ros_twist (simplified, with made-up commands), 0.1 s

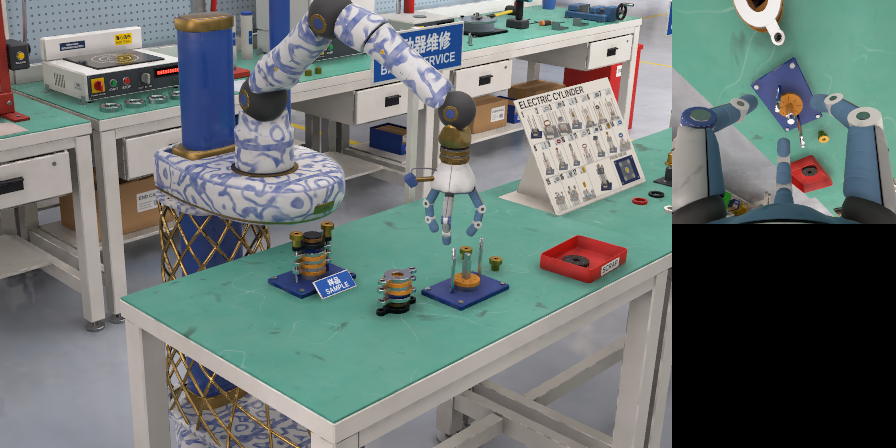R 591 54 146, 0 0 -100, -51 86 0, 68, tips 0 -42 146, 36 21 146, -36 21 146. Base. Camera 1769 -1375 848, -68 64 -35, 68 73 1

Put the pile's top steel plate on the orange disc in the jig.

twist: {linear: {x: -0.068, y: -0.232, z: -0.051}, angular: {x: 0.00, y: 0.00, z: 0.00}}
gripper: {position: 0.068}
thumb: {thumb_x: 0.000, thumb_y: 0.000, thumb_z: 0.000}
index: {index_x: 0.000, index_y: 0.000, index_z: 0.000}
middle: {middle_x: 0.000, middle_y: 0.000, middle_z: 0.000}
cmd_vel: {linear: {x: 0.000, y: 0.000}, angular: {z: 0.00}}
